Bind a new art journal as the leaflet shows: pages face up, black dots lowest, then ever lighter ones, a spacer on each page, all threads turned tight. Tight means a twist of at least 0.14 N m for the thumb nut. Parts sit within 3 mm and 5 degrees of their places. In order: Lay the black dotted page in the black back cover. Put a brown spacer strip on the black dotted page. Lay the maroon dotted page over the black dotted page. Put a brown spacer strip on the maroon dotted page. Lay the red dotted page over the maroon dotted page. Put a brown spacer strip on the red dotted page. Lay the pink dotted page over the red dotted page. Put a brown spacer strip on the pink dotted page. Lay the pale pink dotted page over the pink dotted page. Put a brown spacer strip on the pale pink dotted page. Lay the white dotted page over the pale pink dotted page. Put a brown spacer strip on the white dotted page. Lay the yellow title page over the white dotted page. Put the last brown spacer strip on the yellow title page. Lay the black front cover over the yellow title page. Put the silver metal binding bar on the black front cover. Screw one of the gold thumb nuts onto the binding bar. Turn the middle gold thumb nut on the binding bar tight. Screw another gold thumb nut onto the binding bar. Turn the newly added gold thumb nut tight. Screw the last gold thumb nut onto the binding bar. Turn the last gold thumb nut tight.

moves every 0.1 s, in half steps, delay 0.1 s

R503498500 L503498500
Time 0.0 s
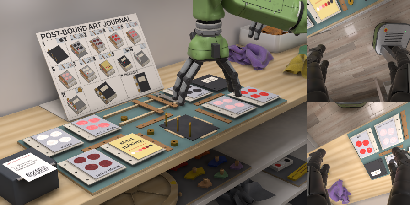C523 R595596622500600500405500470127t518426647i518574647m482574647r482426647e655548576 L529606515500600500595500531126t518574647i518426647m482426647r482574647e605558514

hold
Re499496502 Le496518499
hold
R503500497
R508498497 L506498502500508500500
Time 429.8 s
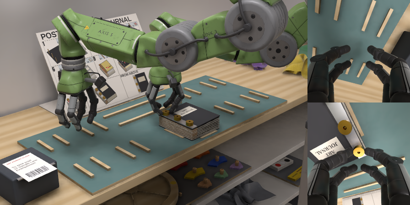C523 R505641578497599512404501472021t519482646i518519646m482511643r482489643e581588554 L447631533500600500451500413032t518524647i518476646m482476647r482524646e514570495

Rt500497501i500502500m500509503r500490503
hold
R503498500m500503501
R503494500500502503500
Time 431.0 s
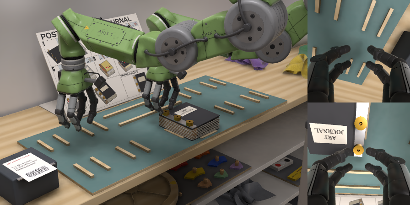C523 R502639577496600502436500423028t519478647i518522647m482521646r482478646e578586556 L447631533500600500451500413032t518524647i518476646m482476647r482524646e514570495

R502500491508452512500
R501504496503476505500
R501508498
hold
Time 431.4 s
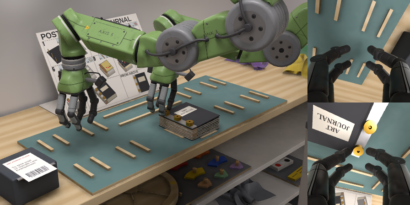C523 R502640576489599505459500409028t519478647i518522647m482521646r482478646e583588554 L447631533500600500451500413032t518524647i518476646m482476647r482524646e514570495

hold
hold
hold
R503502500t500506499i500494500m500495500r500505500
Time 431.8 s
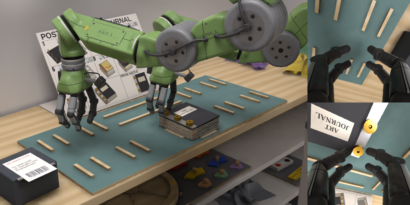C523 R502641576489599505459500409028t519478647i518522647m482521646r482478646e583588554 L447631533500600500451500413032t518524647i518476646m482476647r482524646e514570495

R503504500i500489500m500490500r500511500
R502506501t500506500i500493500m500494500
R502506501t499500500i500495500m500495500r500505500
R503506500t500503499i500493497m500495498r500504498
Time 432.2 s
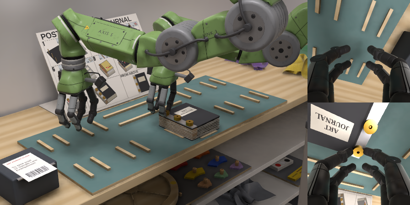C523 R502641576489599505459500409018t519483647i518516647m482514646r482487647e583588554 L447631533500600500451500413032t518524647i518476646m482476647r482524646e514570495

R503508500t500513495i500479491m500482492r500516492
Rt500521490i500468482m500472484r500527484
Rt500524488i500465479m500473483r500527483
Ri500464479m500476485r500524485
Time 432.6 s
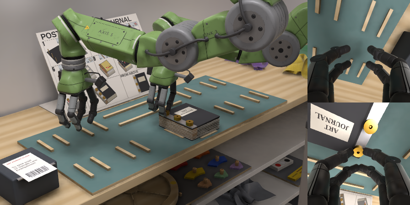C523 R502641576489599505459500409015t519484646i518515646m482505643r482495643e583588554 L447631533500600500451500413032t518524647i518476646m482476647r482524646e514570495

R503506500499502502500
R506506502500524503500i500465480
R507506504502546501500
R509506505500558500500
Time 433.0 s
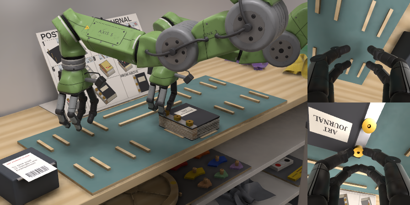C523 R502642576489599506449500414014t519485645i518515646m482505642r482495642e583588554 L447631533500600500451500413032t518524647i518476646m482476647r482524646e514570495

R509506505498562499500
R509506505500562500500
R510506503500562500500
R510504503499562502500
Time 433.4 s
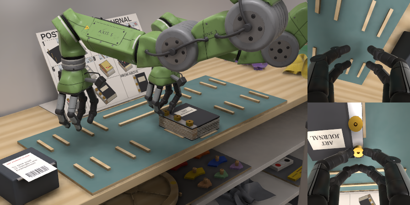C523 R503642578493599510418500442014t518485645i518515646m482505642r482495642e582588554 L447631533500600500451500413032t518524647i518476646m482476647r482524646e514570495

R511502502499560502500
R509502502500540500500
hold
hold
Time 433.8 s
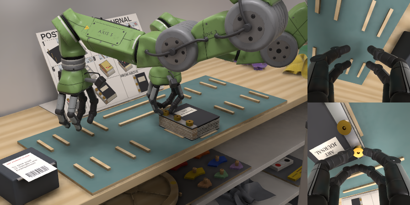C523 R504642578497599511404500472014t518485645i518515646m482505642r482495642e582588554 L447631533500600500451500413032t518524647i518476646m482476647r482524646e514570495

hold
hold
Rt500516494i500474488m500483491r500517491
Rt500505499i500492498m500495498r500505498
Rt500499500i500501500m500501500r500499500
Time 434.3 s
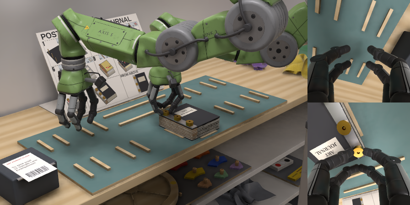C523 R504642578497599511404500473015t518485645i518515646m482505643r482495643e581588554 L447631533500600500451500413032t518524647i518476646m482476647r482524646e514570495

Rt500499500i500501500m500501500r500499500
Rt500498500i500502500m500501500r500499500
Rt500497500i500502500m500502500r500498500
Rt500496500i500503500m500503500r500497500
Rt500495500i500502499
hold
Rt500496501
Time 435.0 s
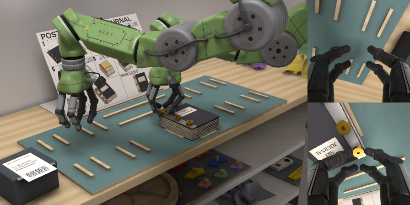C523 R504642578497599511404500473023t518481645i518519646m482510643r482490643e581588554 L447631533500600500451500413032t518524647i518476646m482476647r482524646e514570495

R503500500t500496501
R503494500
R503488500500494500500
R498488499493474499500t500499501i500501501m500503501r500497501
R496492499488452495500t500502501i500502501m500508502r500493502
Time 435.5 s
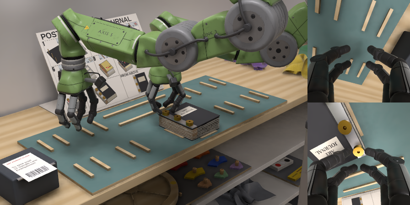C523 R504640578497599511405500469027t518477645i518520646m482510643r482490643e581588554 L447631533500600500451500413032t518524647i518476646m482476647r482524646e514570495

R493496499485442493500m500509503r500491503
R491496498488440492500i500501500m500508502r500492502
R495496496497440500500
R499496492506438508500m500503501r500497501
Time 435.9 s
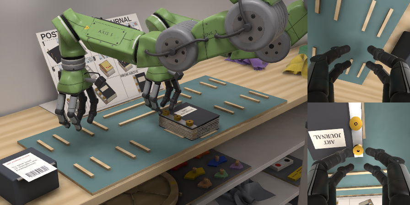C523 R503640577499600501425500434027t518479646i518521647m482519646r482481646e578585556 L447631533500600500451500413032t518524647i518476646m482476647r482524646e514570495

R502496489510438513500
R501496490510446513500t500499500
R502504494505466510500
R501508498
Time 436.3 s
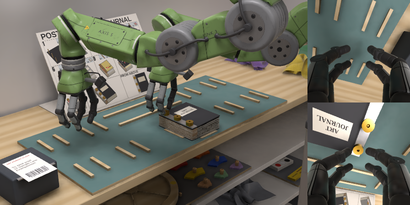C523 R502639576489599505457500410027t518479646i518521647m482521647r482479647e582587554 L447631533500600500451500413032t518524647i518476646m482476647r482524646e514570495

R502508501
hold
hold
hold
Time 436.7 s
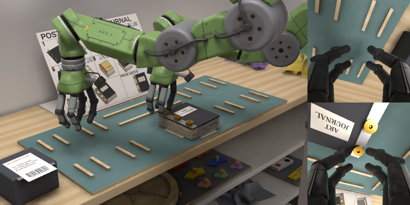C523 R502641576489599505459500409028t518478646i518521647m482521647r482479647e583588554 L447631533500600500451500413032t518524647i518476646m482476647r482524646e514570495

R503500500t500503500i500496500m500496500r500504500
R503504500t500508500i500491500m500495500r500505500
R503506500t500510500i500495500m500494500r500505500
Rt500504500i500495500m500494500r500506500
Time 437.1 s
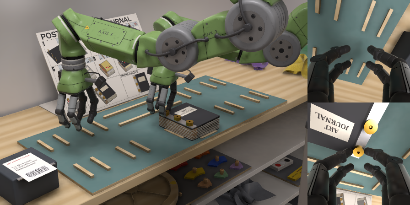C523 R502641576488599505459500409019t518483646i518517647m482518647r482482647e584588554 L447631533500600500451500413032t518524647i518476646m482476647r482524646e514570495

R503506497t500498500i500499500m500494500r500505500
R503508497500500500500t500505498i500492497m500494498r500506498
Rt500515495i500479491m500483492r500517492
Rt500524490i500468483m500473484r500527484
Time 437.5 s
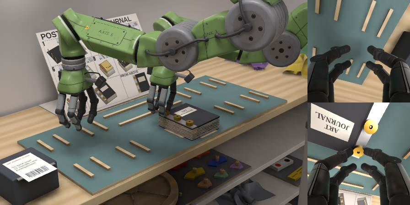C523 R502641576489599505459500409017t519483646i518516647m482511646r482489646e583588554 L447631533500600500451500413032t518524647i518476646m482476647r482524646e514570495

Rt500526487i500465480m500473483r500527483
R504506498499504502500i500465480r500524485
R504506501499524502500
R506506502500546500500m500477486
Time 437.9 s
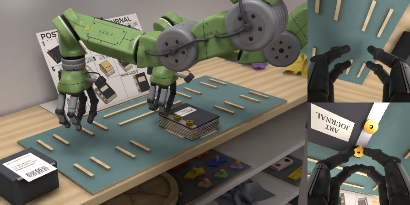C523 R502641576489599506457500410014t518486646i518515646m482505643r482495642e583588554 L447631533500600500451500413032t518524647i518476646m482476647r482524646e514570495

R507506504500560500500t500524488
R509506505499562502500
R510506503499562502500
R509506502500564500500
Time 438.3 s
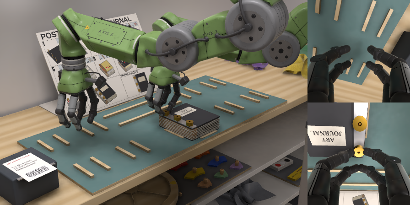C523 R503641577492599509425500434014t518486646i518516646m482505643r482495642e583588554 L447631533500600500451500413032t518524647i518476646m482476647r482524646e514570495

R509504502500564500500
R510504501499558502500
R507504501499538502500
hold
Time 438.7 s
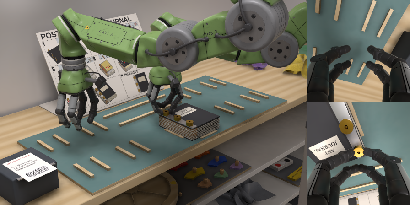C523 R505641578496599512405500469014t518486646i518515646m482505643r482495642e582588554 L447631533500600500451500413032t518524647i518476646m482476647r482524646e514570495

hold
R501504498500502500500
hold
R503500500500500500500
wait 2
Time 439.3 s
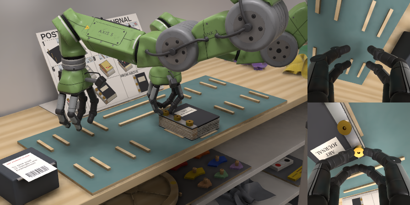C523 R505641578497599511404500472014t518486646i518515646m482505643r482495642e581588554 L447631533500600500451500413032t518524647i518476646m482476647r482524646e514570495

hold
R503498500500500500500
Ri499464480
hold
Rm500478486r500522486
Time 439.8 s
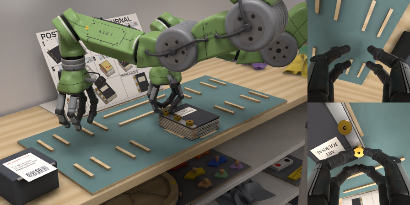C523 R505641578497599511404500472014t518486646i518515646m482505643r482495642e581588554 L447631533500600500451500413032t518524647i518476646m482476647r482524646e514570495

Rt501523489i500466481m500479487r500520487
Rt500511496i500482493m500491495r500509495
Rt499500500i500499500m500503500r500497500
Rt500499500i500501500m500504500r500496500
Rt500499499i500501499m500505500r500495500
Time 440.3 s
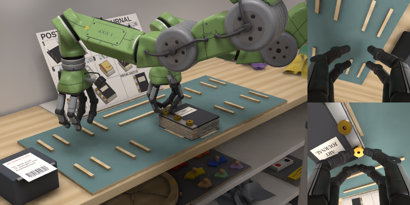C523 R505641578497599511404500472016t518485646i518516647m482506643r482494643e581588554 L447631533500600500451500413032t518524647i518476646m482476647r482524646e514570495

Rt500498499i500501499m500504500r500496500
Rt500497500i500503500m500504501r500496501
Rt500494500i500504500m500510502r500491502
Rt501496501m500510503r500491503
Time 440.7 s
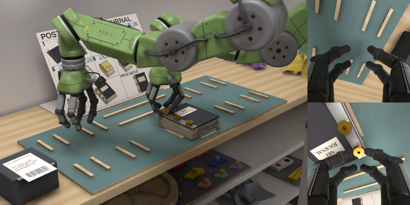C523 R505641578497599511404500472021t518482646i518519646m482511643r482489643e582588554 L447631533500600500451500413032t518524647i518476646m482476647r482524646e514570495

Rt501496501i500502500m500509503r500492503
Rt500499501r500495502
R503498500m500503501
R503494500502502501500t500499500
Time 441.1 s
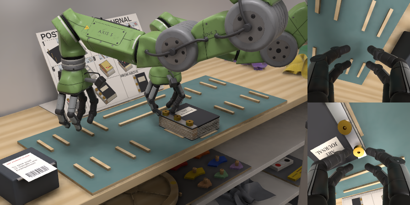C523 R505641578497599511404500472028t519478646i518522647m482521646r482480646e581588554 L447631533500600500451500413032t518524647i518476646m482476647r482524646e514570495

R500492497497488500500
R497492497490462497500t500501500m500500501
R494494498485444493500
R493494499485440493500m500499500
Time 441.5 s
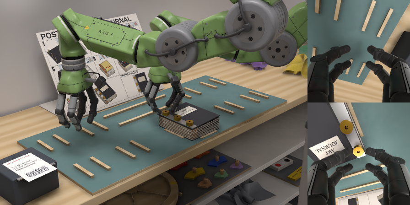C523 R504640578497600508408500461029t518477647i518522647m482522647r482479646e581587554 L447631533500600500451500413032t518524647i518476646m482476647r482524646e514570495

R493494496493440496500
R498498493502440504500
R499498492509440511500
R501496490511440515500
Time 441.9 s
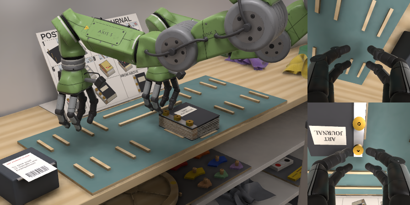C523 R502640577497600502433500426028t518479647i518522647m482521647r482479646e579586556 L447631533500600500451500413032t518524647i518476646m482476647r482524646e514570495

R501498493508454512500
R503506497503478505500
R501508498
hold
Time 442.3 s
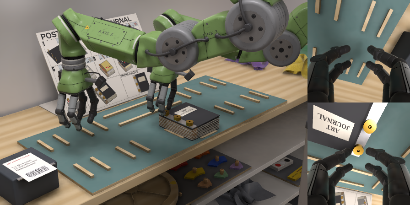C523 R502640576489599505459500409028t518479647i518522647m482521647r482479646e583587554 L447631533500600500451500413032t518524647i518476646m482476647r482524646e514570495

hold
hold
Rt500501500i500499500m500499500
R503502500t500507500i500494500m500494500r500505500
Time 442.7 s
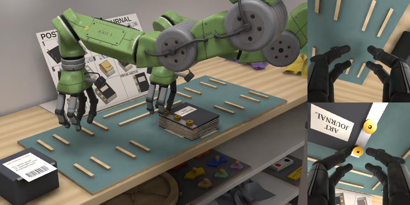C523 R502641576489599505459500409028t518479647i518522647m482521647r482479646e583588554 L447631533500600500451500413032t518524647i518476646m482476647r482524646e514570495

R502506501t500505500i500489500m500490500r500510500
R502506501t500505500i500495500m500495500
R503504500t500499500m500495500r500504500
R503506500t500502500i500496499
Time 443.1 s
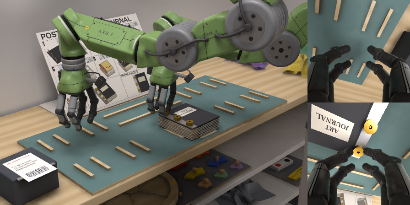C523 R502641576489599505459500409018t518483647i518516647m482514647r482486646e583588554 L447631533500600500451500413032t518524647i518476646m482476647r482524646e514570495

R503508500t500511496i500483493m500486494r500512495
Rt500520491i500470485m500474486r500524487
Rt500525487i500463478m500469480r500531481
Rt500524488i500464479m500475484r500525484
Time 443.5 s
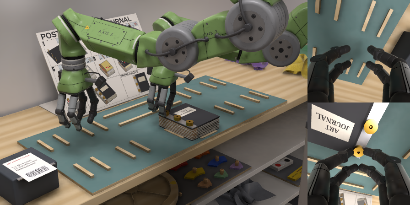C523 R502641576489599505459500409016t518485646i518516647m482505643r482494643e583588554 L447631533500600500451500413032t518524647i518476646m482476647r482524646e514570495

R503506500499504502500m500476485r500524485
R504506501499524502500i500464480
R507506504500546500500
R509506505500558500500
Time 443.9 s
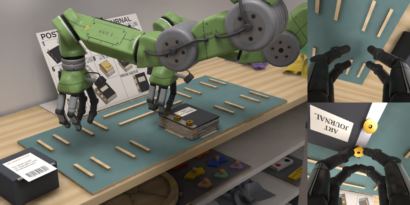C523 R502641576489599506453500412014t518485646i518515646m482504643r482494643e583588554 L447631533500600500451500413032t518524647i518476646m482476647r482524646e514570495

R509506505500562500500
R509506505499562502500
R510506503499562502500
R510504503500564500500
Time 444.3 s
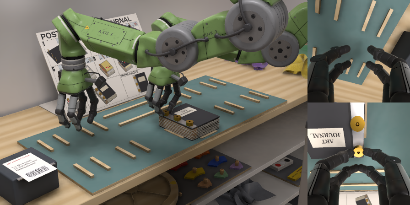C523 R503641577493599509422500438014t518485646i518515646m482504643r482494643e582588554 L447631533500600500451500413032t518524647i518476646m482476647r482524646e514570495

R509504502500560500500
R507502501500538500500
R506502500502516501500
hold
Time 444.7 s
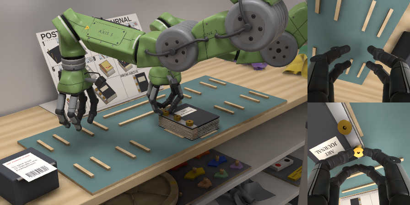C523 R504641578497599511404500471014t518485646i518515646m482504643r482494643e581588554 L447631533500600500451500413032t518524647i518476646m482476647r482524646e514570495

hold
hold
R503498500500500500500
hold
hold
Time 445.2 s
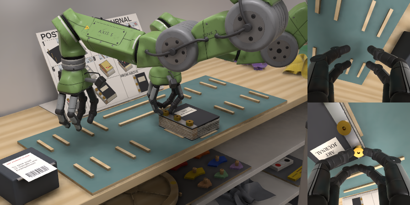C523 R505641578497599512404500472014t518485646i518515646m482504643r482494643e582588554 L447631533500600500451500413032t518524647i518476646m482476647r482524646e514570495

hold
Rt500520491i500469484m500479488r500521488
Rt500509497i500486495m500491496r500509496
Rt500499500i500500501m500501500r500499500
Rt500499500i500501500m500502500r500498500
Rt500499500i500501500m500503500r500497500
